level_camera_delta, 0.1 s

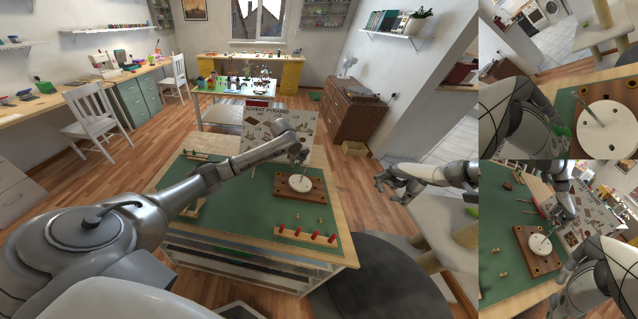R 451 406 295, 0 100 0, -42 0 91, 6, tips 17 35 123, 18 67 124, 7 47 80, -11 44 71. L 270 524 556, 1 100 1, -93 1 -37, 4, tips 16 -36 134, 18 -64 135, 7 -48 68, -11 -46 60. Base. Camera 648, 0 66 75, 100 0 0

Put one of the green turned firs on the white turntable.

R500500500500500500499t500501500i500499500m500500500r500500500 L535517486501503499496t501488496i501511496m500500500r500500500 B500500500
